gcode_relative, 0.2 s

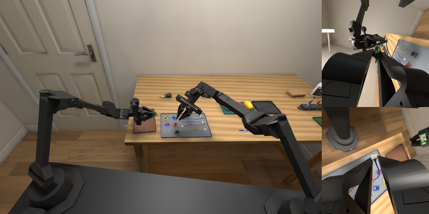R 438 -20 145, -34 52 -79, 10 85 52, 11. L 431 110 169, 4 -100 7, 1 -7 -100, 9. Camera -124 10 714, 74 9 -66, 12 -99 0

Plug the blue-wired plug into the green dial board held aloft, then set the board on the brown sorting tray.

T1 G91 G1 X-2.6 Y11.4 Z7.7 A13.8 B-6.9 C11.4 S6.5
T2 G91 G1 X0.0 Y0.0 Z0.0 A0.0 B0.0 C0.0 S4.8
